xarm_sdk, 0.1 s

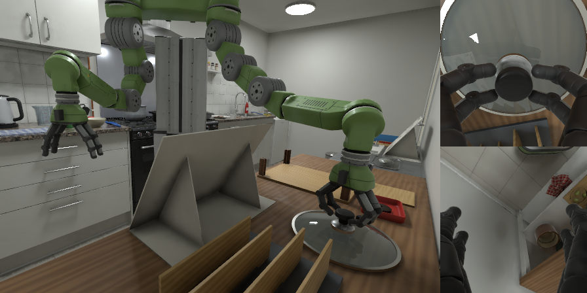R 383 -251 1000, 0 0 -100, 0 100 0, 126, tips 18 -74 147, 18 74 147, -18 74 147, -18 -74 147. L 540 531 902, 0 0 -100, 84 54 0, 38, tips 18 27 130, 18 -27 130, -18 -27 131, -18 27 131. Base. Camera 1051 209 1192, -98 0 -22, -1 100 4
right.set_servo_cartesian([383.2, -250.7, 1000.4, 180.0, 0.0, 180.0])
right.set_gripper_position(850)
right.move_thumb(18.4, -73.8, 146.7)
right.move_index(18.4, 73.7, 146.7)
right.move_middle(-18.4, 73.7, 146.7)
right.move_ring(-18.4, -73.6, 146.7)
left.set_servo_cartesian([539.8, 530.7, 901.8, 179.8, 0.0, 122.9])
left.set_gripper_position(259)
left.move_thumb(18.2, 27.2, 130.3)
left.move_index(18.4, -27.2, 130.5)
left.move_middle(-18.4, -27.1, 130.5)
left.move_ring(-18.4, 26.9, 130.6)
base.move(0.0, 0.0, 0.0)

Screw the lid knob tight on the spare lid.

right.set_servo_cartesian([383.4, -251.0, 1000.2, 180.0, 0.0, 180.0])
left.set_servo_cartesian([540.3, 531.4, 901.6, 179.9, 0.0, 154.2])
left.set_gripper_position(256)
left.move_thumb(18.2, 27.3, 129.8)
left.move_index(18.4, -27.2, 130.6)
left.move_middle(-18.4, -27.8, 129.9)
left.move_ring(-18.4, 27.2, 130.8)
base.move(-0.2, 0.0, 0.0)
